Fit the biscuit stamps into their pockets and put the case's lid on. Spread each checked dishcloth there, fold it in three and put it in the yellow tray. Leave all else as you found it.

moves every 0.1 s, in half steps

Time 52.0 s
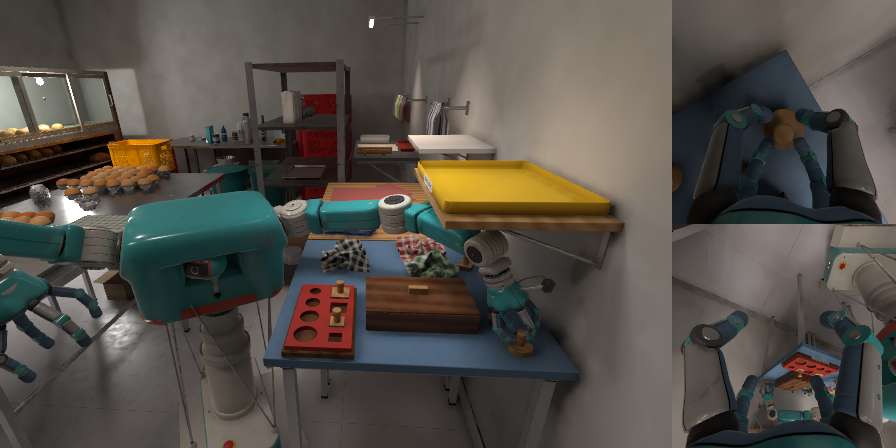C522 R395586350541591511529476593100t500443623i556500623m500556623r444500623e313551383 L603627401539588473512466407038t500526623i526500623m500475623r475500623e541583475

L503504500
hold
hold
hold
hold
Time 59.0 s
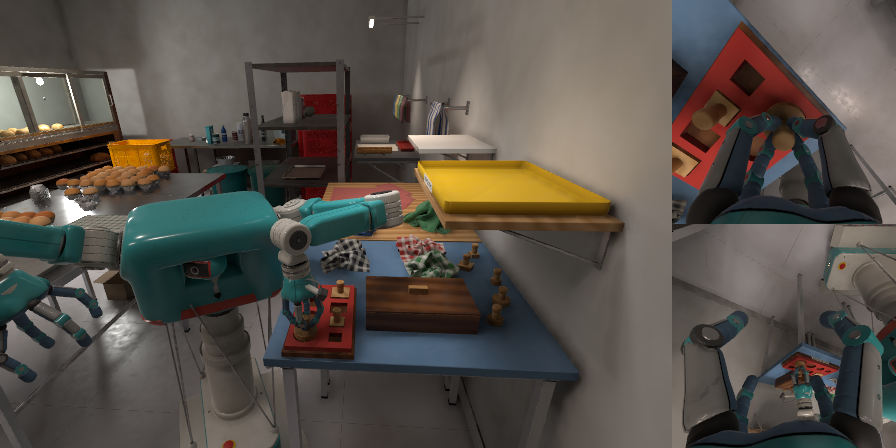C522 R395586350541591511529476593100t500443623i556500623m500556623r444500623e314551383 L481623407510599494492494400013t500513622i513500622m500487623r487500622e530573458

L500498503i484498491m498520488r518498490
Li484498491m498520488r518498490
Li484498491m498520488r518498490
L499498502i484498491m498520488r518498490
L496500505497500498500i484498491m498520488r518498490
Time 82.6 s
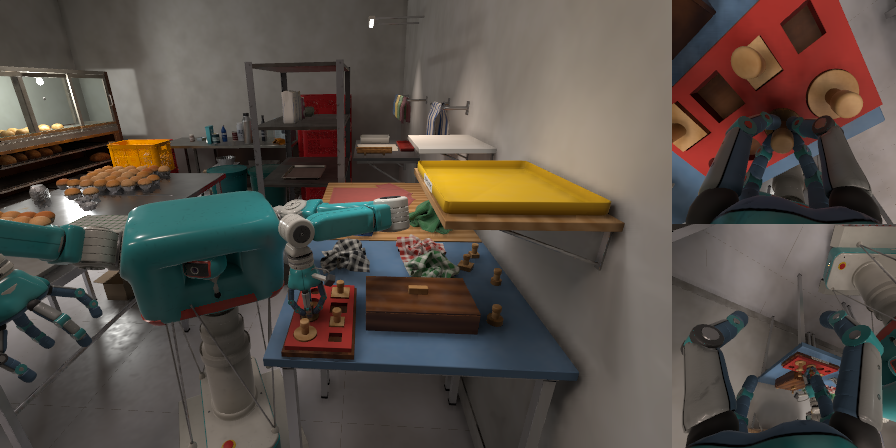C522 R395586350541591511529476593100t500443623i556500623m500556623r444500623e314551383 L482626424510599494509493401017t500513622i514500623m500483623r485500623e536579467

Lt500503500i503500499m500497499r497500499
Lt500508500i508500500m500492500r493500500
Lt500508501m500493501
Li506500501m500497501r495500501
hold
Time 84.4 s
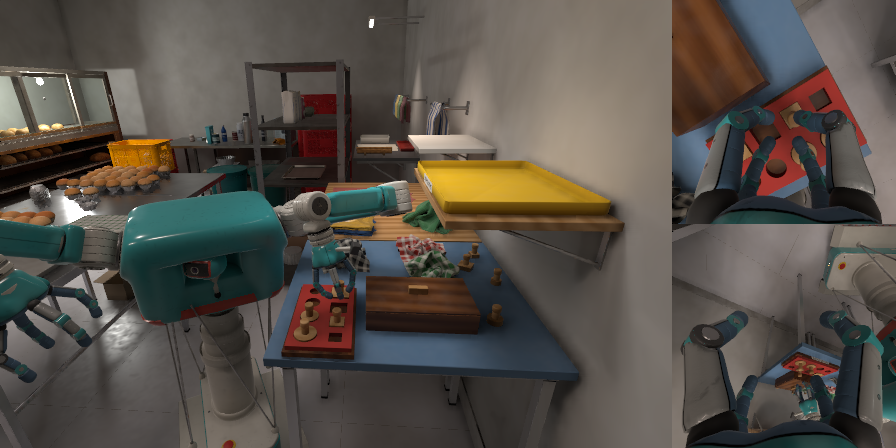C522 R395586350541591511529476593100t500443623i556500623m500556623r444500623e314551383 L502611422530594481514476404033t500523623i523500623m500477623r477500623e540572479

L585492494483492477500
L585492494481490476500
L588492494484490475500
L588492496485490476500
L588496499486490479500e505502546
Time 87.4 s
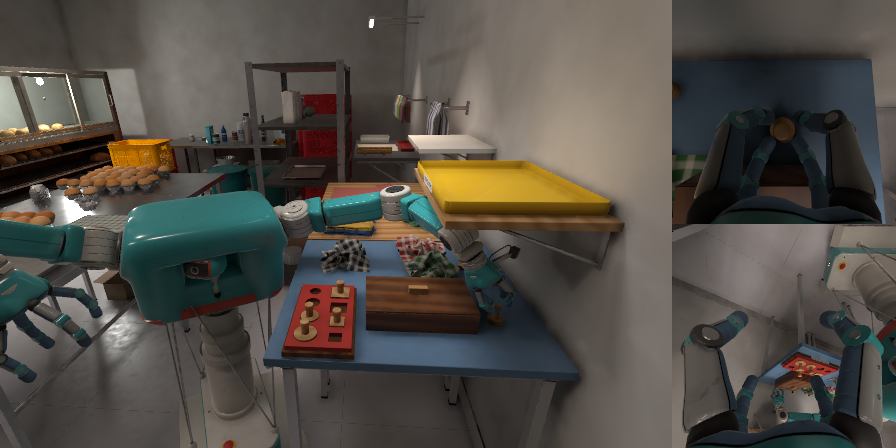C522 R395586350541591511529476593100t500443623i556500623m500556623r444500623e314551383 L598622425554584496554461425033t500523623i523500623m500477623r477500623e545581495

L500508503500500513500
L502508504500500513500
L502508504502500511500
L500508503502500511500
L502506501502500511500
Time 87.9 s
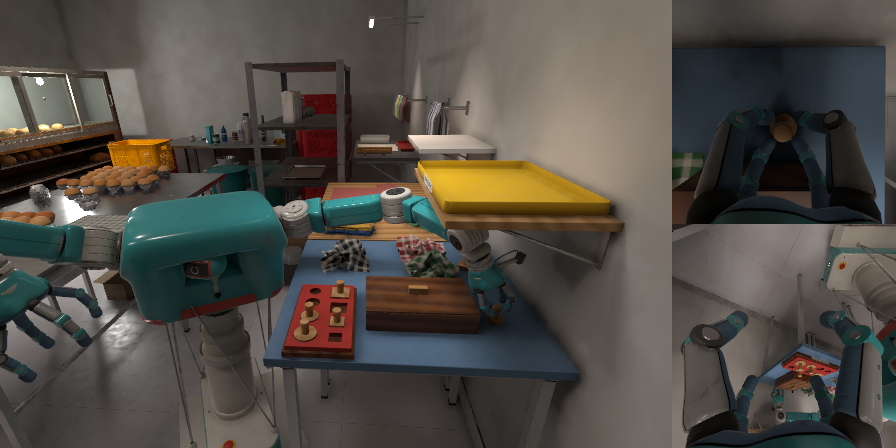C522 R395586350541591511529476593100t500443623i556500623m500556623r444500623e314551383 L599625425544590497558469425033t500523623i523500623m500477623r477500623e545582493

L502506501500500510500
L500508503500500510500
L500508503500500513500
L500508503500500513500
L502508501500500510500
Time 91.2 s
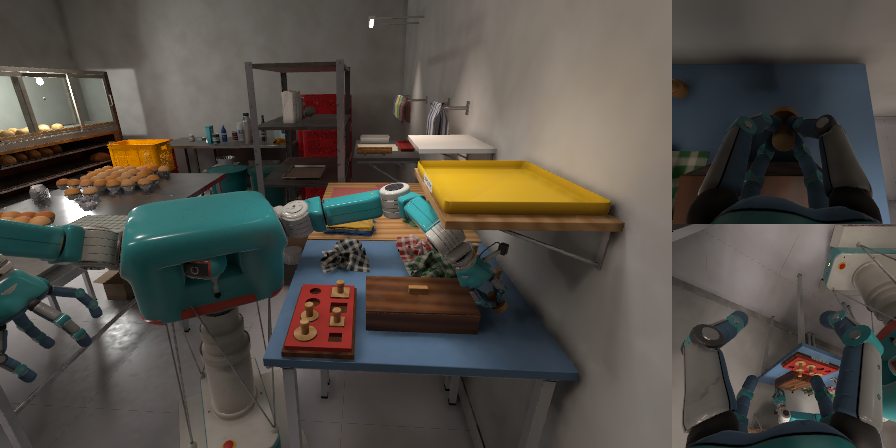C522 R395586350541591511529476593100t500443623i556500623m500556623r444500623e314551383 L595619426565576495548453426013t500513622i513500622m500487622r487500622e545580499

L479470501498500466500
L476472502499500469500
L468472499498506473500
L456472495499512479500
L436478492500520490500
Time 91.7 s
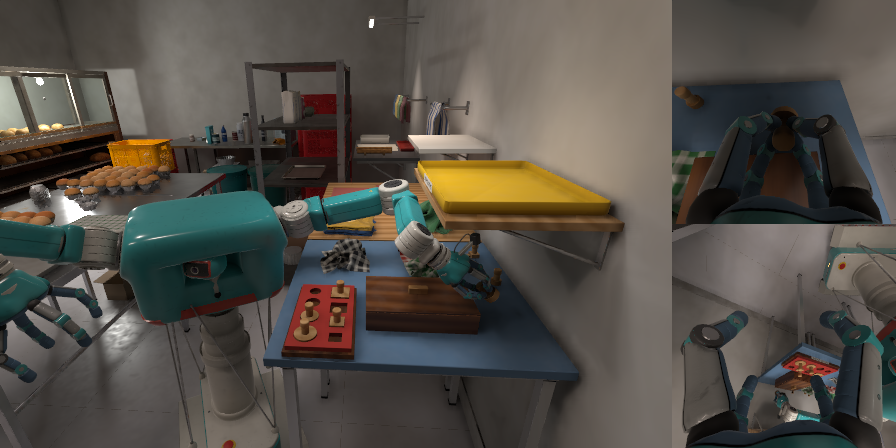C522 R395586350541591511529476593100t500443623i556500623m500556623r444500623e314551383 L586612425582557489530442424013t500513622i513500622m500487622r487500622e544579502

L420484487500526500500
L411486485501528506500
L411488488501526508500e496484509
L409490494503518512500e496482499
L408492498507508518500
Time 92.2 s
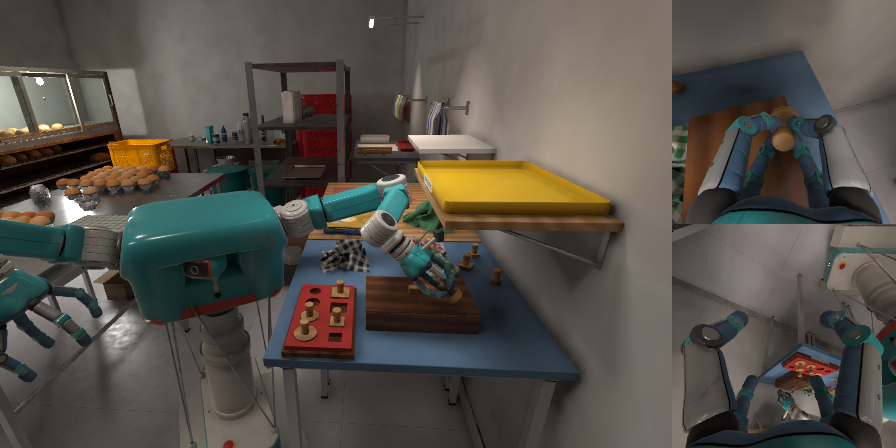C522 R395586350541591511529476593100t500443623i556500623m500556623r444500623e314551383 L562609421573563473518445418013t500513622i513500622m500487622r487500622e543575505

L409494501507504520500
L410494502507506520500t500493496m500513493r514500493
L410492502508506519500
L410492502508504519500
L409494504507504520500
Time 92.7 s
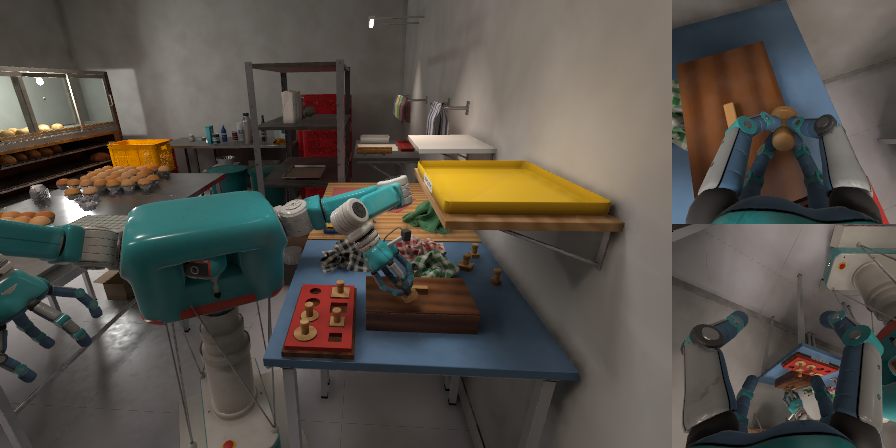C522 R395586350541591511529476593100t500443623i556500623m500556623r444500623e314551383 L537609422559577475523455414013t500513622i513500622m500487622r487500623e543573497

L410494507507504520500
L412496514510504520500
L414498520509502522500e491488468
L415500529510500523500e491486473
L416500534510500523500t500492495i486499492m500515491r516499491
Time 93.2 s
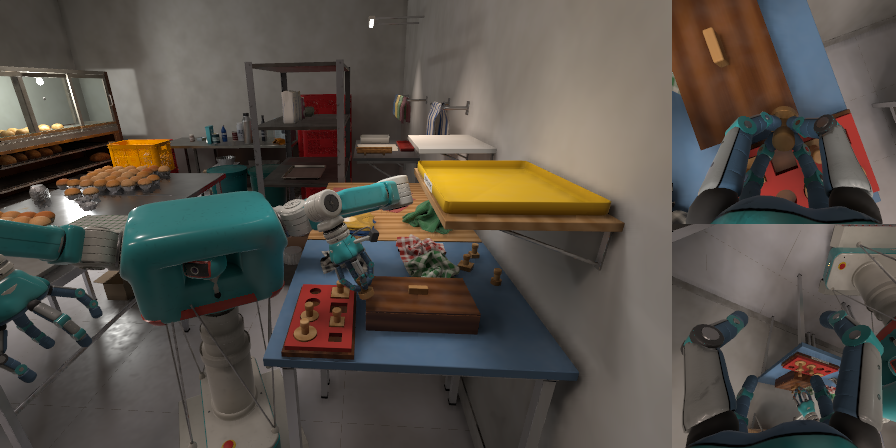C522 R395586350541591511529476593100t500443623i556500623m500556623r444500623e314551383 L512609427541589481528468410013t500513622i513500622m500487622r487500623e541571488

L415500536510500523500
L415500536510500523500t500490495i484499491m500517490r518499490
L418500536510500523500t500490495i483499491m500518490r519499489
L421504535510500523500
L426518532510500523500
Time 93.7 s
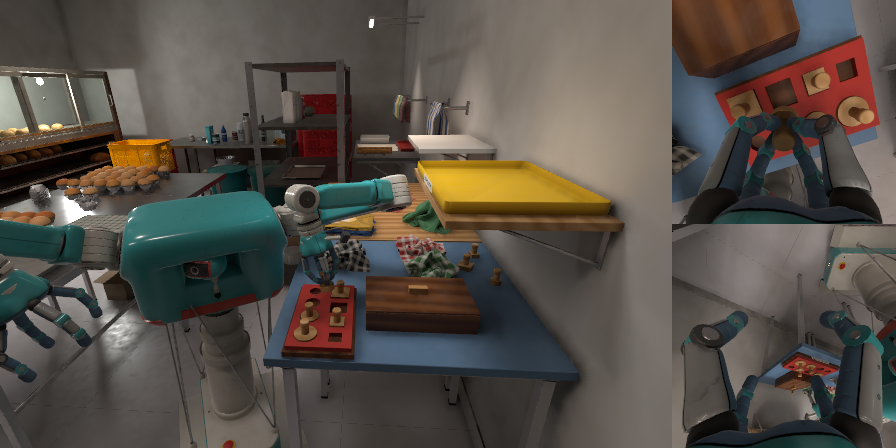C522 R395586350541591511529476593100t500443623i556500623m500556623r444500623e314551383 L489611437522597490533483407013t500513622i513500622m500487622r487500622e539569480

L438532526509498522500
L465542516508500516500
L490540507506500509500
L499524502
L500506500499500502500
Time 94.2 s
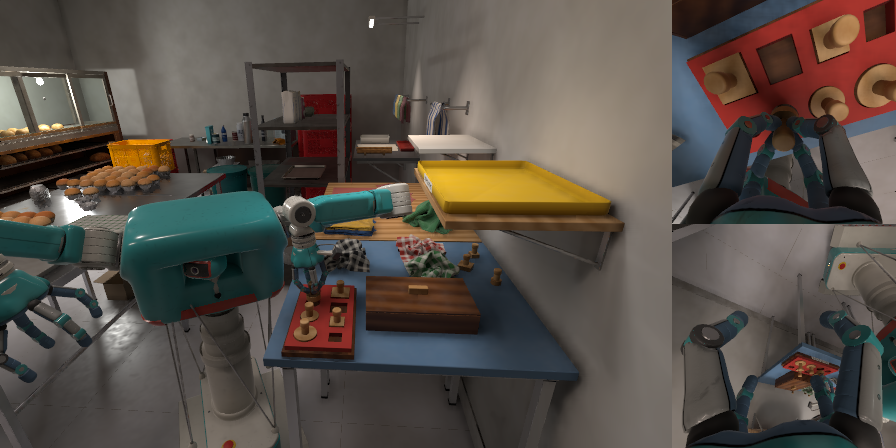C522 R395586350541591511529476593100t500443623i556500623m500556623r444500623e314551383 L483620439512599495535491407013t500513622i513500622m500487622r487500622e539573477

hold
hold
hold
hold
L500500500502500504500e501498506
L500502500506500509500
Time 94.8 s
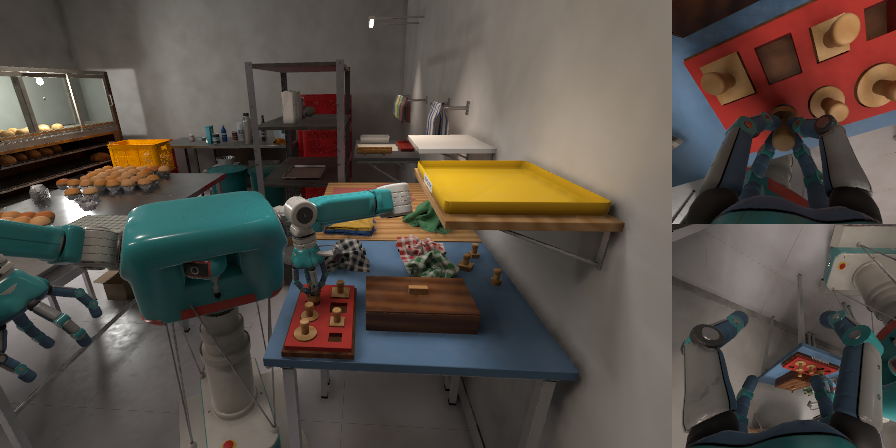C522 R395586350541591511529476593100t500443623i556500623m500556623r444500623e314551383 L483620439509599496535493407013t500513622i513500622m500487622r487500622e540573478

L500506500509500514500
L503510500511500516500
L503508500508500513500
L500504500504500511500
L499500502504500505500
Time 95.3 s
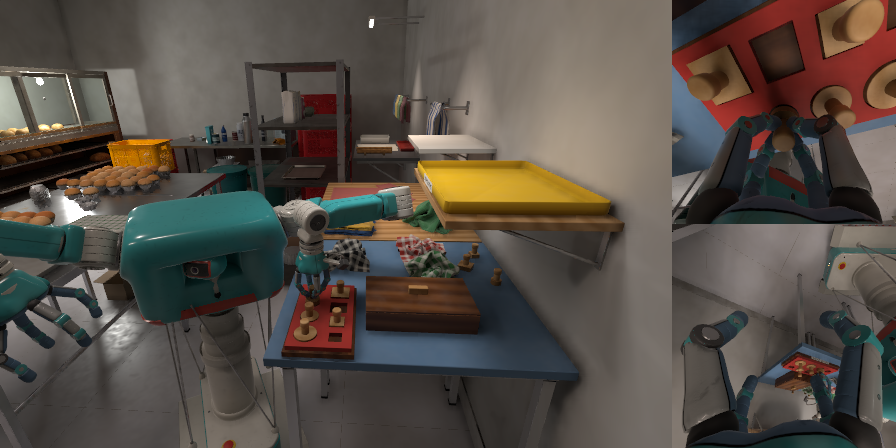C522 R395586350541591511529476593100t500443623i556500623m500556623r444500623e314551383 L483623439497600503535504407013t500513622i513500622m500487622r487500622e541576481

L499498502502500501500
hold
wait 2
L499500502500500503500
L499502502504500505500
L500504503
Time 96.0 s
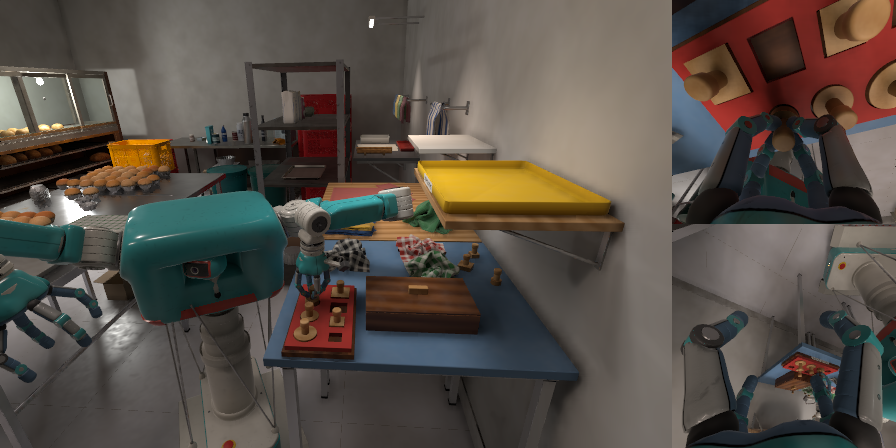C522 R395586350541591511529476593100t500443623i556500623m500556623r444500623e314551383 L483623439495600505535506407013t500513622i513500622m500487622r487500622e542577481

L499506502
L499506502
L499508502
L499496502
hold
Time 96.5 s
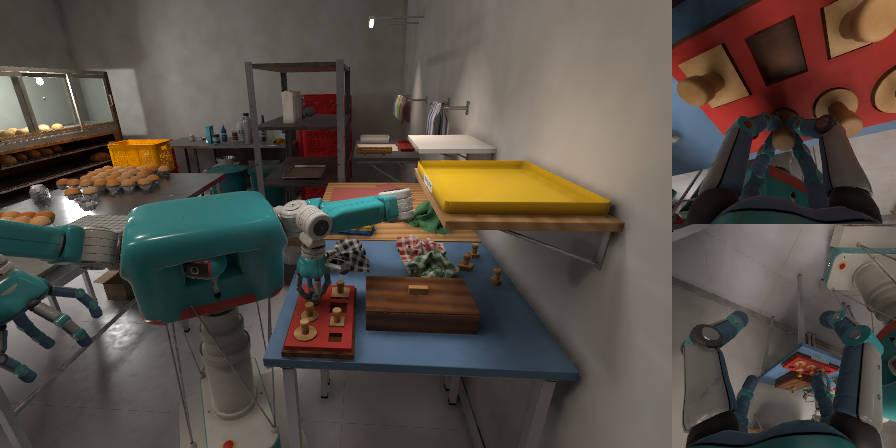C522 R395586350541591511529476593100t500443623i556500623m500556623r444500623e314551383 L483625439495600506535507407013t500513622i513500622m500487622r487500622e542578481

hold
hold
hold
hold
L496496502498500499500
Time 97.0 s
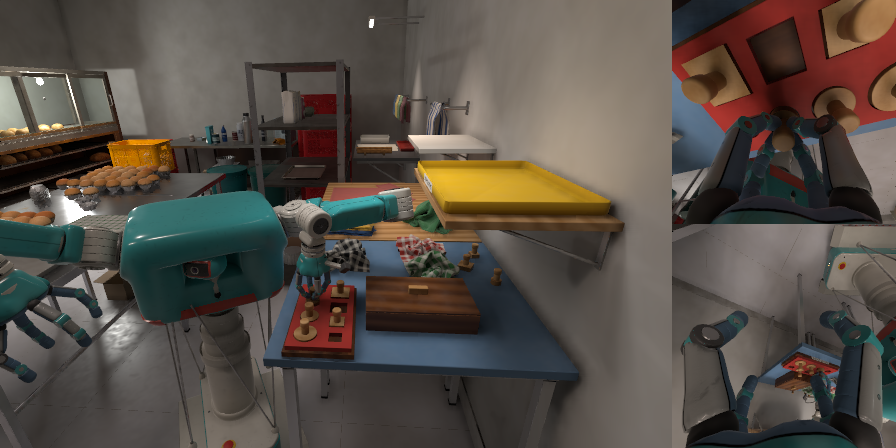C522 R395586350541591511529476593100t500443623i556500623m500556623r444500623e314551383 L483624439495600505535507407013t500513622i513500622m500487622r487500622e542577481

L495496504495500496500
L495496504495500496500
L496500502
L496506502
L496508502500500500500
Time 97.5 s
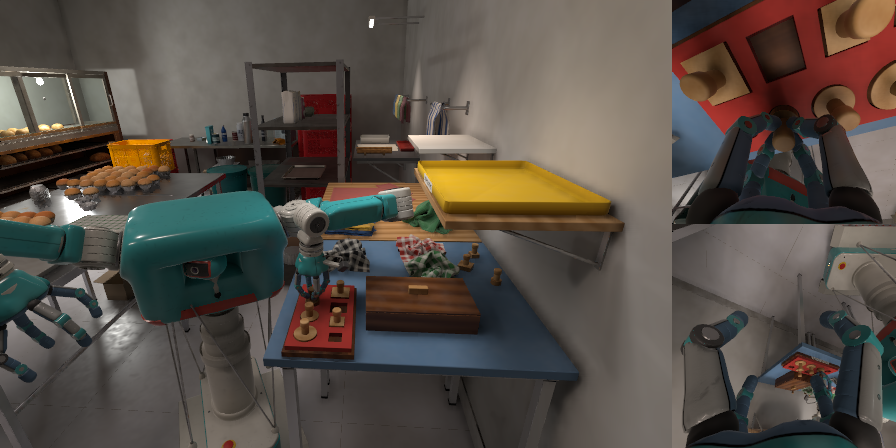C522 R395586350541591511529476593100t500443623i556500623m500556623r444500623e314551383 L482625439497600503536504407013t500513622i513500622m500487622r487500622e542577481

L499508502
L499508502
L498508503
L499510502
L500496500
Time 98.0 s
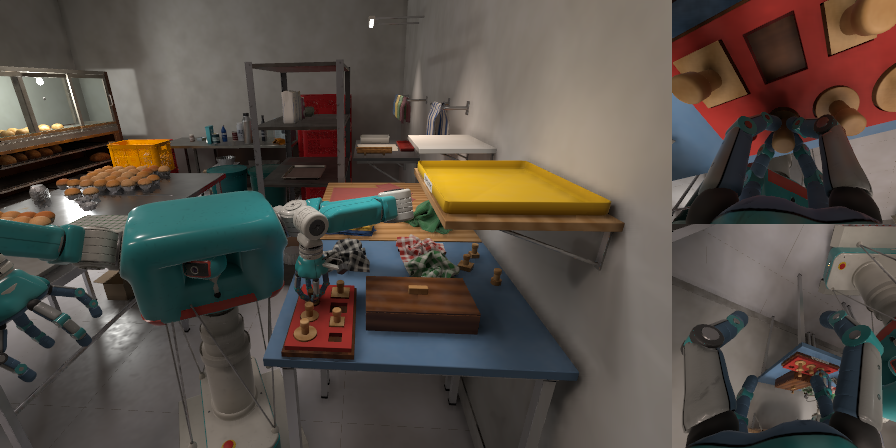C522 R395586350541591511529476593100t500443623i556500623m500556623r444500623e314551383 L482626439497600502536503407013t500513621i513500622m500487622r487500622e542578481

hold
hold
hold
hold
hold
Lt500493496i488499494m500513493r513499493
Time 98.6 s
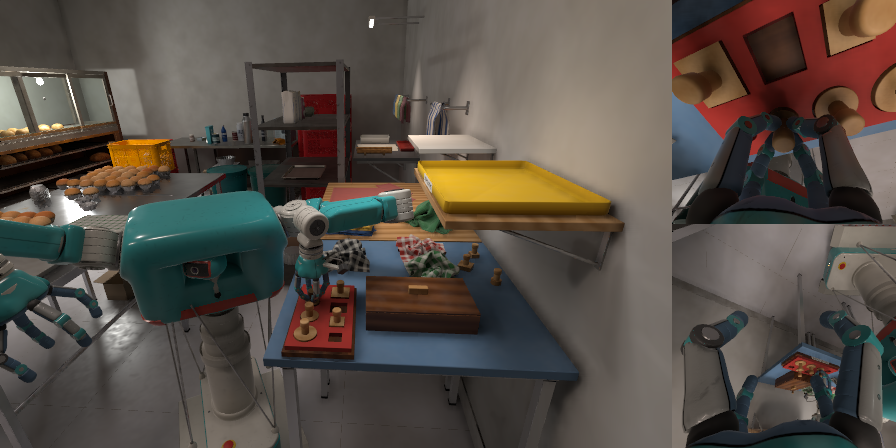C522 R395586350541591511529476593100t500443623i556500623m500556623r444500623e314551383 L482626439497600503536504407013t500513621i513500622m500487622r487500622e542578481

Lt500498499i496500498m500504498r504500498
L499498502t500501500i501500500m500499500r499500500
Lt500502500i502500500m500498500r498500500
Lt500503500i503500500m500497500r497500500
Lt500505500i505500500m500495500r495500500
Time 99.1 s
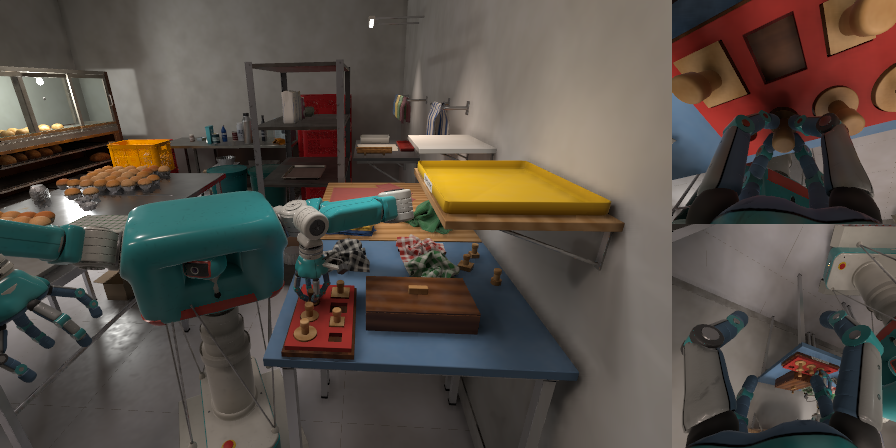C522 R395586350541591511529476593100t500443623i556500623m500556623r444500623e314551383 L482626439497600503536504407019t500516622i516500623m500484623r484500623e542578481

Lt500506501i507500500m500493500r493500500
Lt500505501r494500500
hold
Lt500502501
Lm500499500
Lr499500500
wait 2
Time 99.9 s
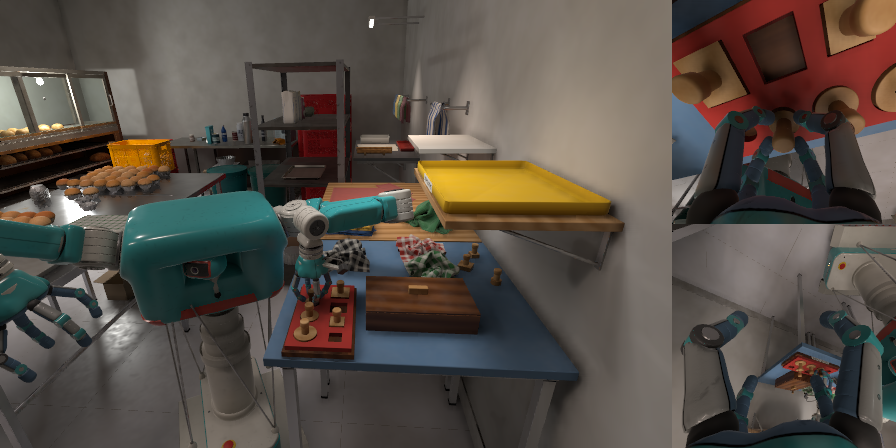C522 R395586350541591511529476593100t500443623i556500623m500556623r444500623e314551383 L482626439497600503536504407033t500523623i523500623m500477623r477500623e542578481

L499476502t500502500i503500501m500497501r498500501
L502456501500500497500
L511440498498500493500m500498500r498500500
L521436496496500489500i501500500
L532448494489500482500
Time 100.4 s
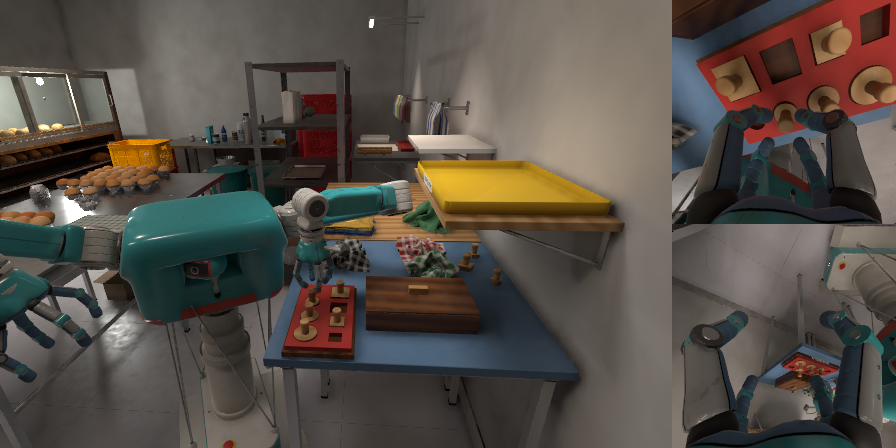C522 R395586350541591511529476593100t500443623i556500623m500556623r444500623e314551383 L486613438503600500536499407037t500525623i525500623m500475623r475500623e540573481

L540464493485500474500
L538476493488502476500
L529484495492502481500
L516492499
hold
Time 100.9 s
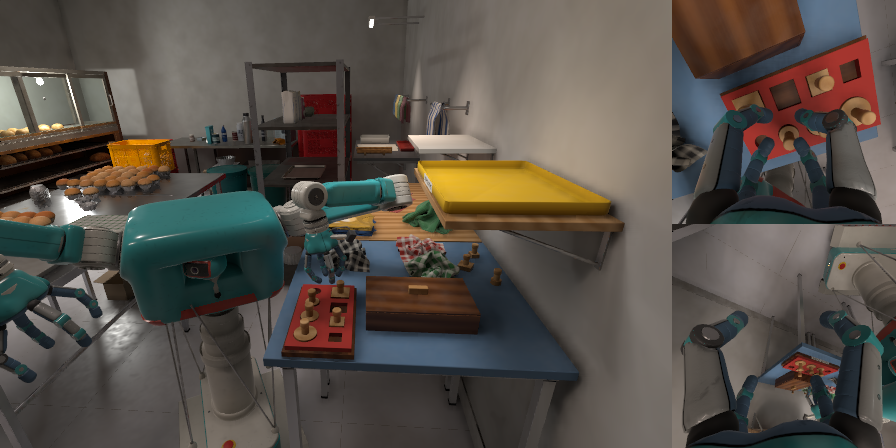C522 R395586350541591511529476593100t500443623i556500623m500556623r444500623e314551383 L494609437519598492534486407037t500525623i525500623m500475623r475500623e540570484

hold
hold
B500500505
B500500518
B500500536
R502496504 B500501551
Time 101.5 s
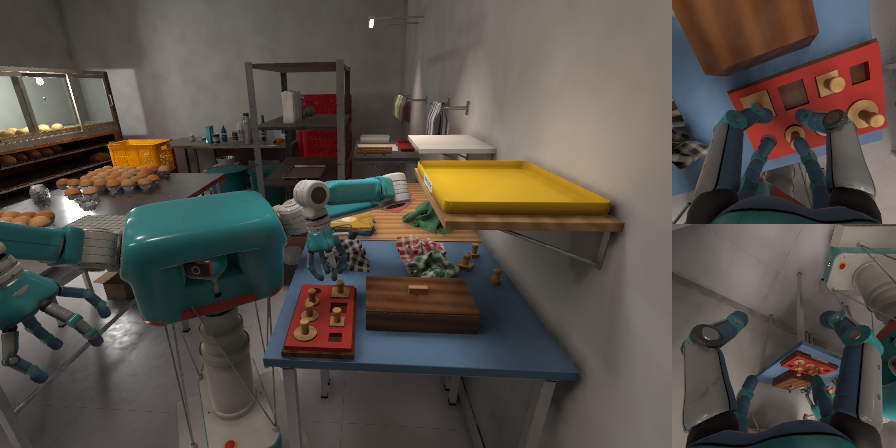C522 R401586350540591513524476594100t500443623i556500623m500556623r444500623e319551379 L495609442520598493538486409037t500525623i525500623m500475623r475500623e540570491

L502498501 B500503557
L502498501500498500500 B500504557
R500498500 B500506549
B500509534
L500498497 B500510517
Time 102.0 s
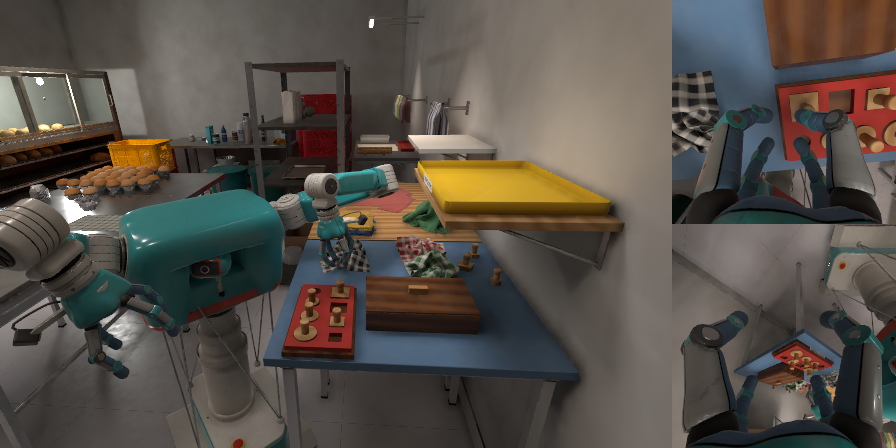C522 R426586352537591520506476597100t500443623i556500623m500556623r444500623e339551365 L501609460520598497555486418037t500525623i525500623m500475623r475500623e535569516

R496498499 L497498498
hold
R498496503
L500498500500502500500
hold
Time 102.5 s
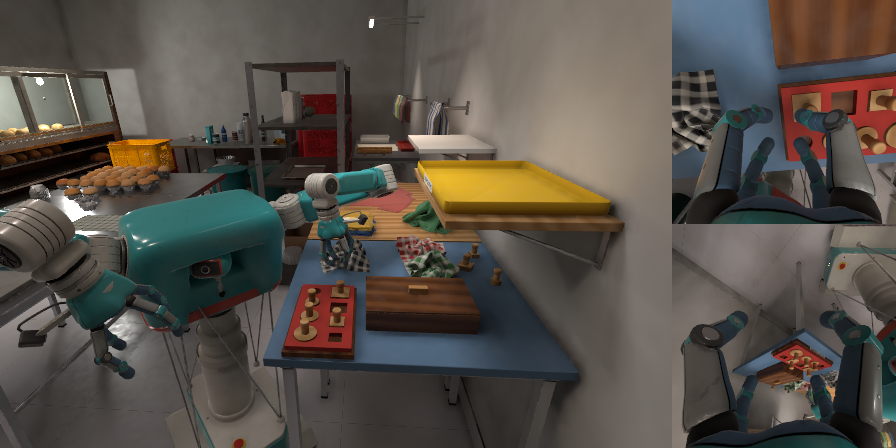C522 R426586352537591520505476597100t500443623i556500623m500556623r444500623e339551364 L501609460521598497556486418037t500525623i525500623m500475623r475500623e535570517

hold
L510496500499504494500 B500500500
L524496498497508488500
L538498496493514482500
L548498496491518478500
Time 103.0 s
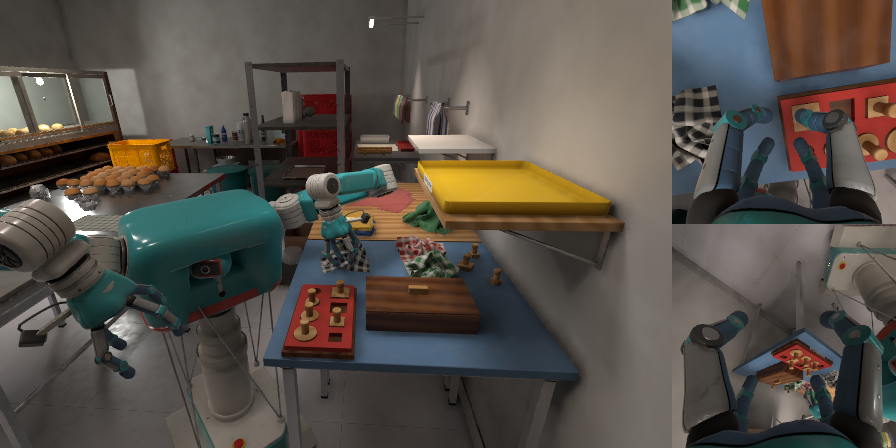C522 R426586352537591520505476597100t500443623i556500623m500556623r444500623e339551364 L506609459528596493549479415037t500525623i525500623m500475623r475500623e535570519

L552496494491518476500
L552496494492518474500
L554498495492518474500
L557498498491518476500
L566498502491508478500
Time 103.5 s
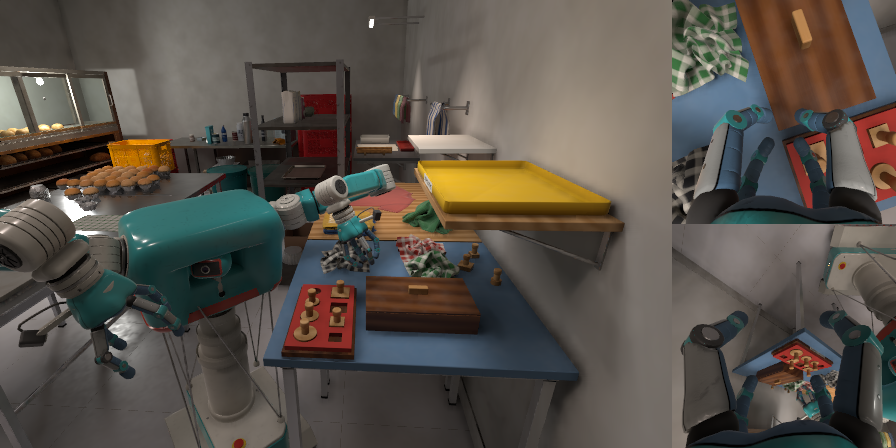C522 R426586352537591520505476597100t500443623i556500623m500556623r444500623e339551364 L522609457547586479527464411037t500525623i525500623m500475623r475500623e534572529

L579500505493500480500
L586502505492496481500
L587500508492496481500
L584500508492496481500
L585500507492496481500
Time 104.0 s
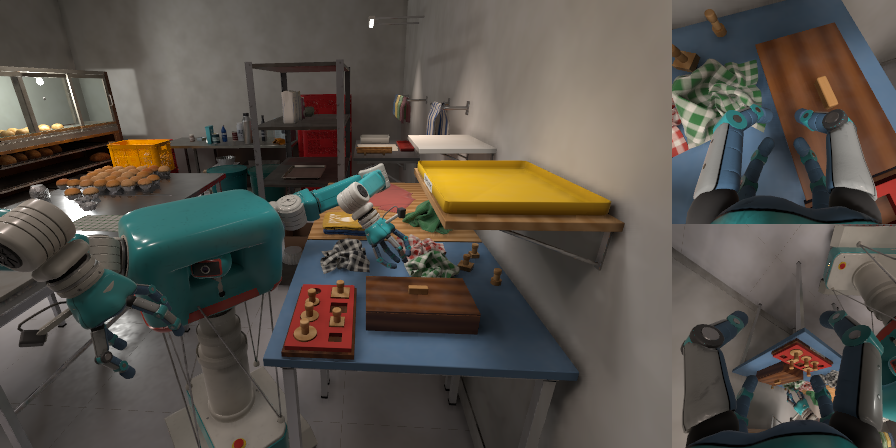C522 R426586352537591520505476597100t500443623i556500623m500556623r444500623e339551364 L545609458562574475522453415037t500525623i525500623m500475623r475500623e531574541

L587502508492496481500
L584502508493496482500
L586500510493496482500
L583502513493494482500
L583504523495494486500
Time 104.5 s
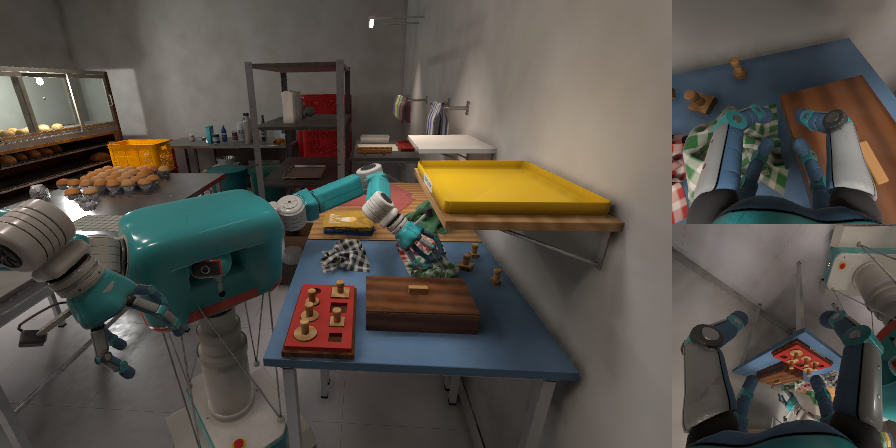C522 R426586352537591520505476597100t500443623i556500623m500556623r444500623e339551364 L569610461575561474517444419037t500525623i525500623m500475623r475500623e529576547

L580504530498494493500
L578504536498492499500
L578506539498492499500
L578506539500494500500
L578508536500494503500
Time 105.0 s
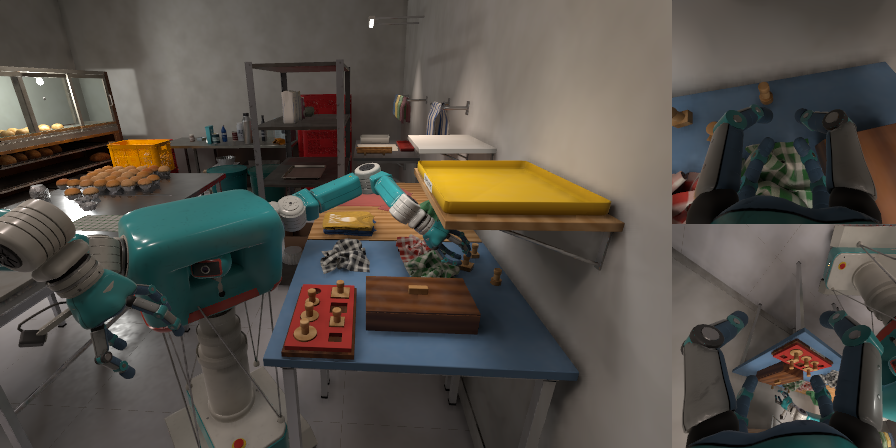C522 R426586352537591520505476597100t500443623i556500623m500556623r444500623e339551364 L592612470578559478520443420037t500525623i525500623m500475623r475500623e528576551

L571512522503494510500e509506484
L568518506506496519500e521512463
L568518494506498525500e528522446
L564522488507500528500e530524435
L550520487506500525500
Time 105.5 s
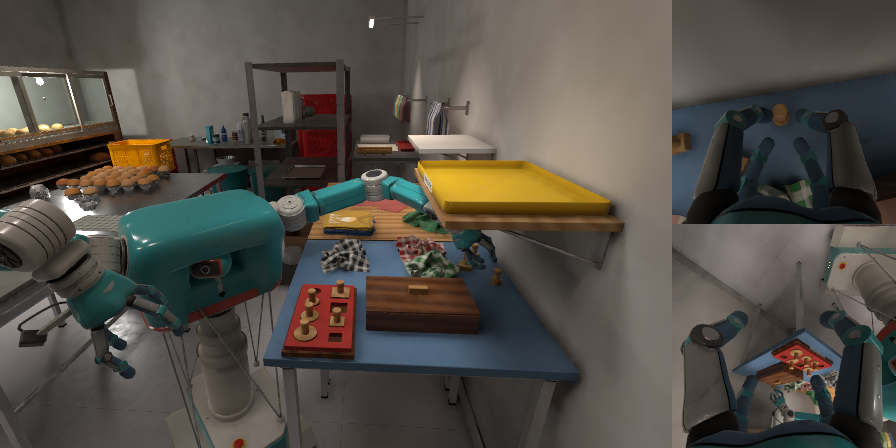C522 R427586352537591520505476597100t500443623i556500623m500556623r444500623e339551364 L611618471566573483533452419037t500525623i525500623m500475623r475500623e533580539

L534510491505500516500
L517502498502500507500
hold
hold
L502502504500500503500
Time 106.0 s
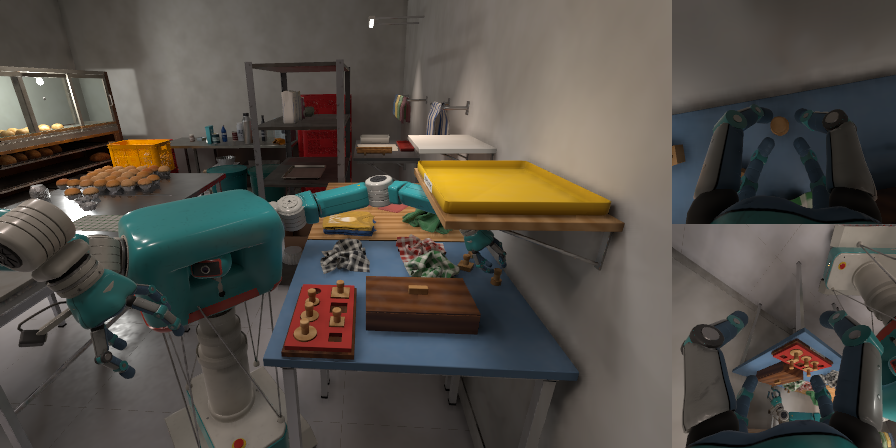C522 R426586352537591520505476597100t500443623i556500623m500556623r444500623e339551364 L615620470560579485536456418037t500525623i525500623m500475623r475500623e536582532

L505510504501500508500
L508516503503500512500
L508520503505500514500
L510522503504500515500
L510522503504500515500
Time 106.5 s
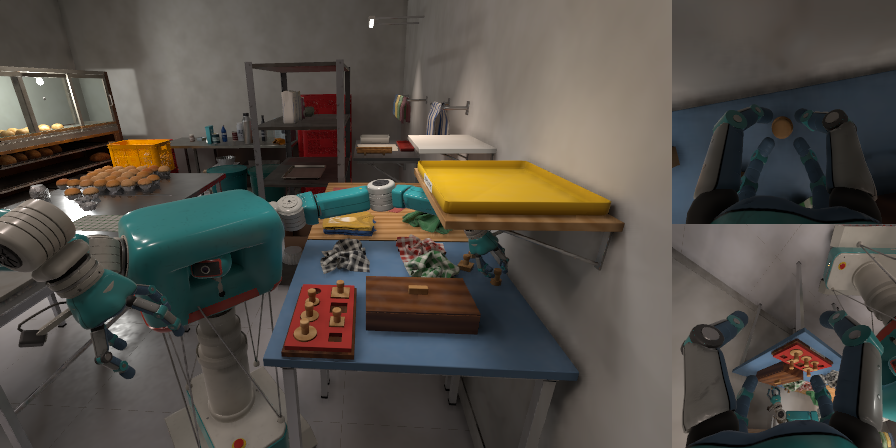C522 R426586352537591520505476597100t500443623i556500623m500556623r444500623e339551364 L618625471550586487541463416037t500525623i525500623m500475623r475500623e537585526

L508516503503500512500
L505510504501500508500
hold
L499498502502500501500
L499498502
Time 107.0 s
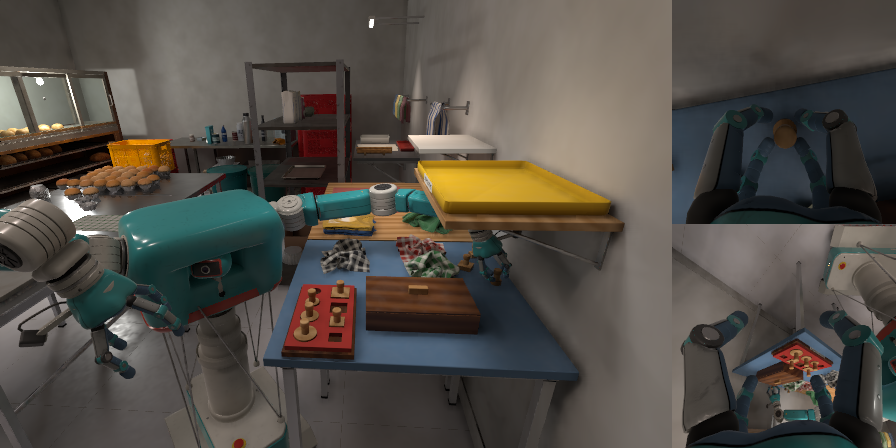C522 R426586352537591520505476597100t500443623i556500623m500556623r444500623e339551364 L619629471544589488543468416037t500525623i525500623m500475623r475500623e538586521

hold
Lt500495500i495500500m500504500r504500500
Lt500494500r505500500
Lt500494500i495500500m500505500r505500500
Lt500494500i494500500m500505500r505500500
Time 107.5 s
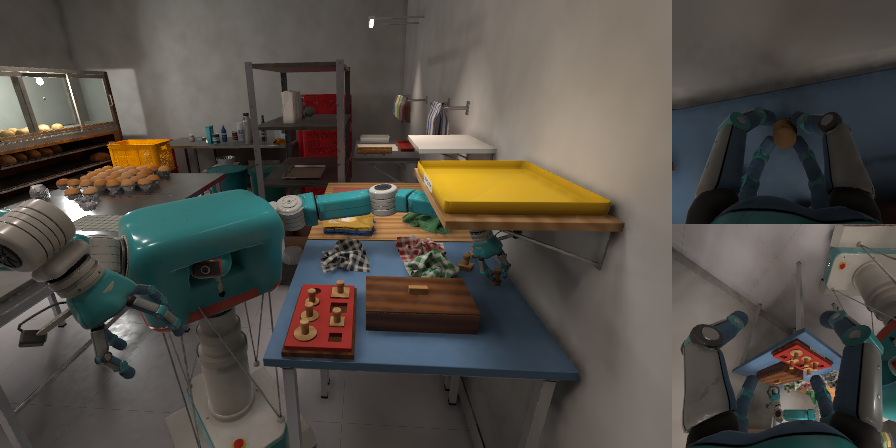C522 R426586352537591520505476597100t500443623i556500623m500556623r444500623e339551364 L619629471544589489543468416028t500519623i521500623m500479623r479500623e538587521

Lt500494500i494500500m500505500r505500500
Lt500494500i494500500m500505500r505500500
Lt500494500i494500500m500505500r505500500
Lt500499500i494500500m500500499r501500500
Lt500496498i496500498m500504498r504500498
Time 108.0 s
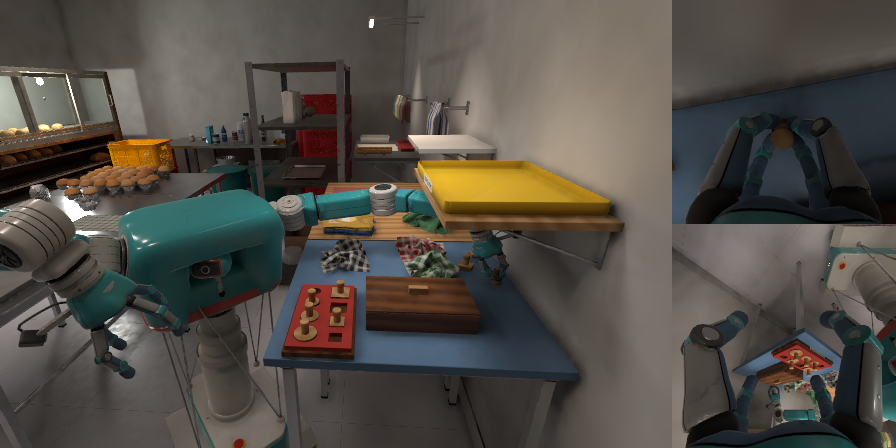C522 R426586352537591520505476597100t500443623i556500623m500556623r444500623e339551364 L619629471544589489543468416017t500513624i514500624m500483624r483500624e538587521

Lt500492495i489500493m500512494r511500494
Lt500487493i484500489m500518491r518500490
Lt500489494i485500491r517500491
Lt500492496i490500494m500514493r514500493
Li490500495
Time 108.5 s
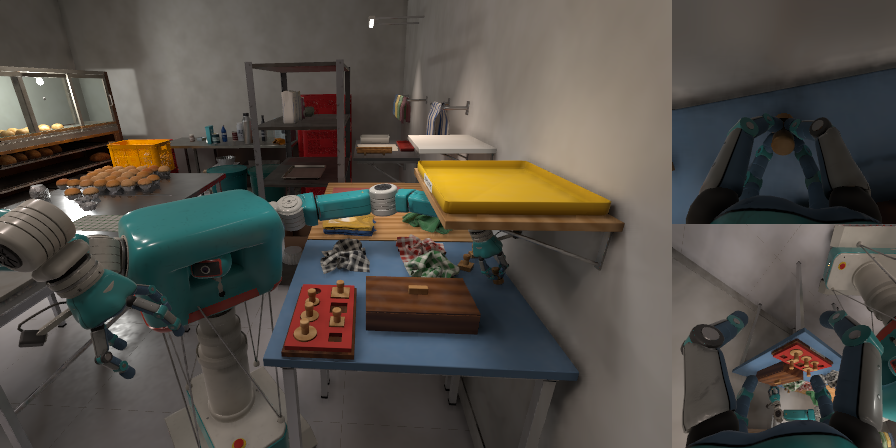C522 R426586352537591520505476597100t500443623i556500623m500556623r444500623e339551364 L619629471544589489543468416013t500510622i511500622m500484623r485500623e538587521

hold
hold
hold
hold
L497490500498498493500
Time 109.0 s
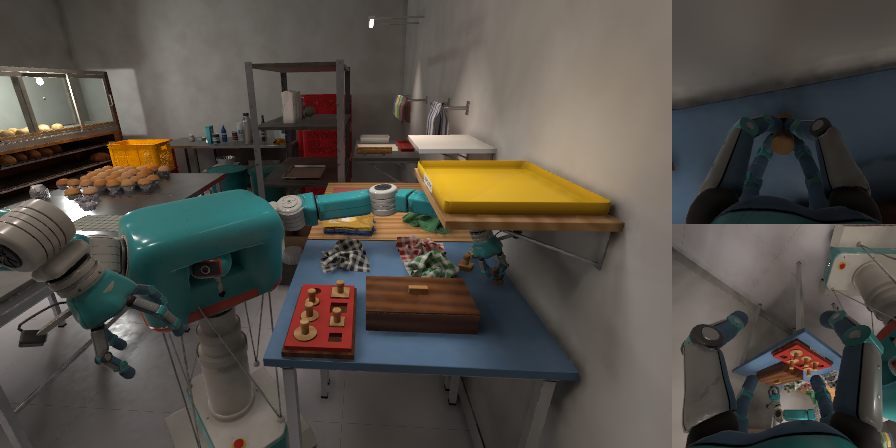C522 R426586352537591520505476597100t500443623i556500623m500556623r444500623e339551364 L619629471544589489543468416013t500510622i511500622m500484623r485500623e538587521

L494484501495498484500
L490476503494500475500
L486468505492500471500
L484462505490500467500
L480458507491500466500
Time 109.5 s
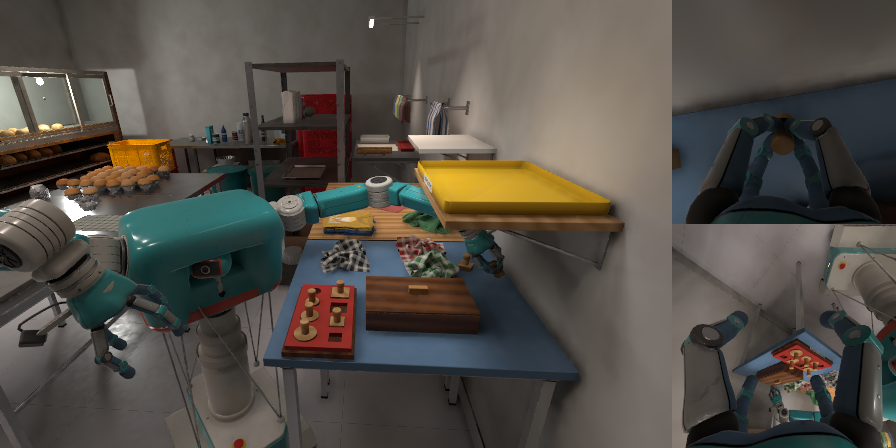C522 R426586352537591520505476597100t500443623i556500623m500556623r444500623e339551364 L617622472564575484535453419013t500510622i511500622m500484623r485500623e535583535

L474458505491502468500
L466458502490502470500
L450462497493502477500
L432468491495504486500i490499495m500515492r514499493
L421480485498504496500
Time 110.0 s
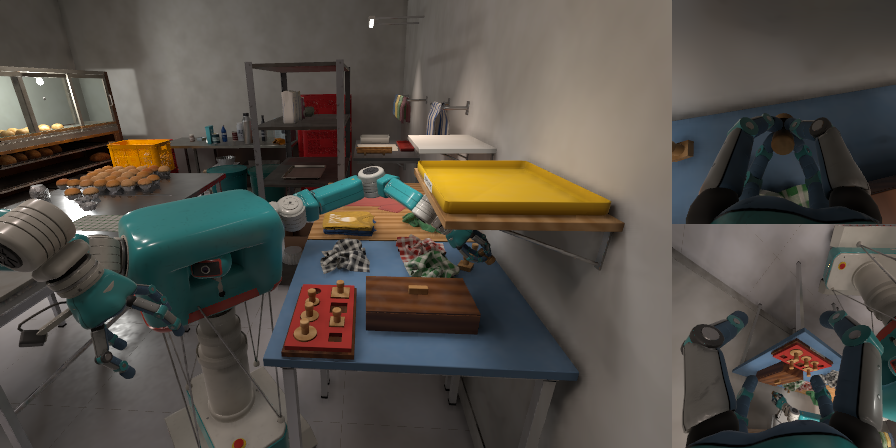C522 R426586352537591520505476597100t500443623i556500623m500556623r444500623e339551364 L605612471579557478520441422013t500510622i511500622m500484622r485500623e530578547

L413488479502506501500
L408490476502506501500i491499495r514499493
L407490477500506503500
L409490478500506503500
L407492480502506504500i491499496r514499493
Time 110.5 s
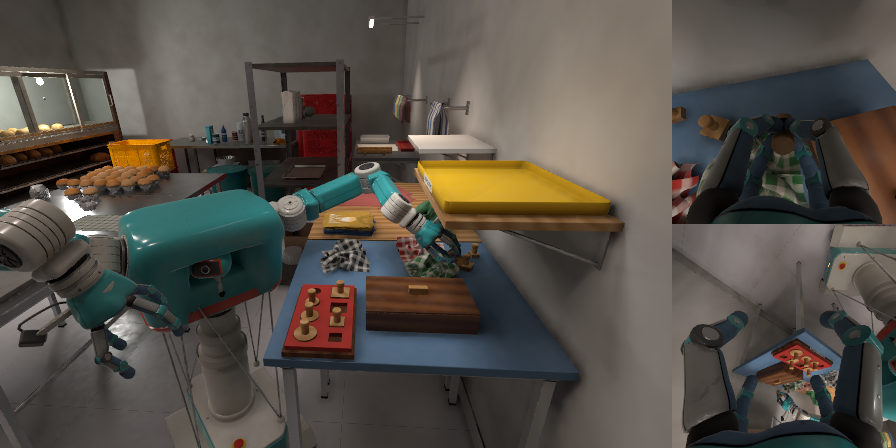C522 R426586352537591520505476597100t500443623i556500623m500556623r444500623e339551364 L581609465577558474516442420013t500510622i511500622m500484622r485500623e528575550

L406492484503506510500i491499496r514499493
L406494489505504516500i491499496r514499493
L406494492507504518500t500491495i489499494m500517491r516499492
L405494493508504519500t500492496i491499495m500515492r514499493e506490482
L408494496508504519500t500491495i489499494m500517491r516499492
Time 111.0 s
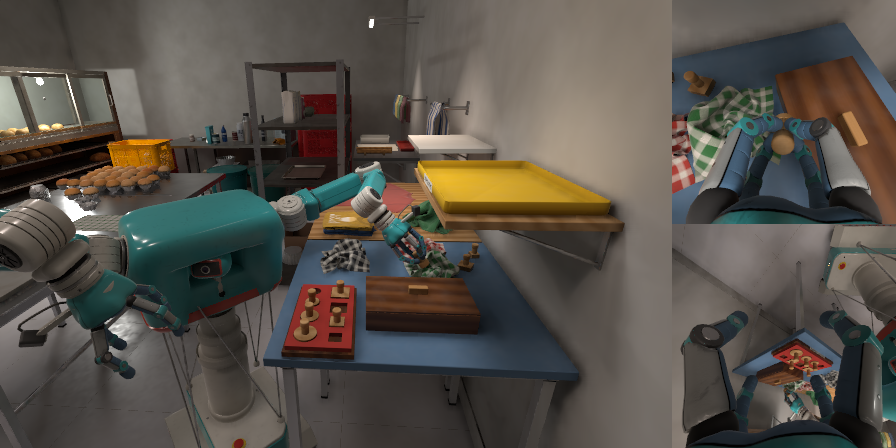C522 R426586352537591520505476597100t500443623i556500623m500556623r444500623e339551364 L554609462568569474520448417013t500510623i511500622m500484622r485500623e529573547

L406494494507504520500t500492496i491499496m500516492r514499493
L408494496509504522500i491499496r514499493
L405494496509504522500i491499496r514499493
L406494494508504519500i490498495m500516491r515499492
L405496493508504519500i490498495r515499492
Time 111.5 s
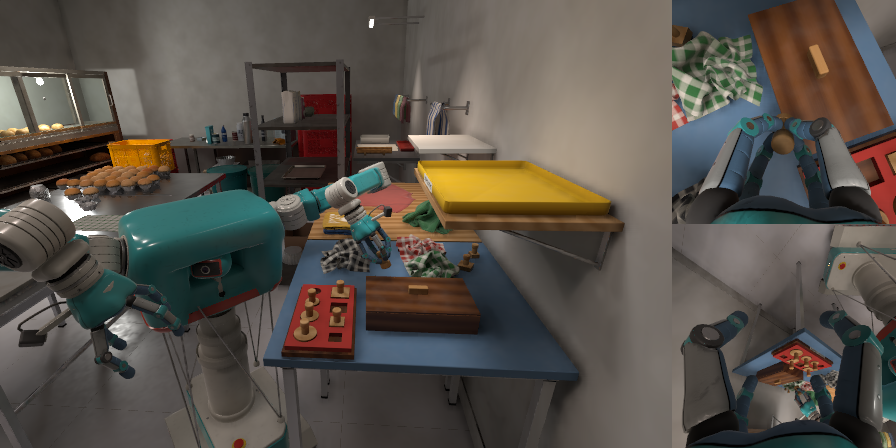C522 R426586352537591520505476597100t500443623i556500623m500556623r444500623e339551364 L528608460553582477525459412013t500510623i511500622m500484622r485500623e532572537

L406498492509504522500t500490495i488498494m500518490r517499491
L407498487509502524500i488498494r517498491e510490427
L409500484512500527500t500490494i488498493m500519489r518498490e506488419
L410502482512500527500t500492496i492498496m500516492r514498493
L407504480511500528500i492498496r514498493
